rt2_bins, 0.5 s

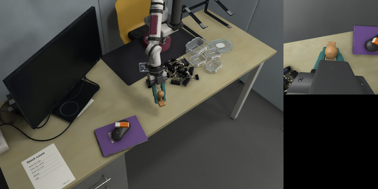R 317 416 92, 11 39 -91, 96 -27 0, 29. Camera 840 975 1037, -38 -52 -77, -80 60 0

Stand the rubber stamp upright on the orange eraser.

0 186 125 145 127 131 54 255
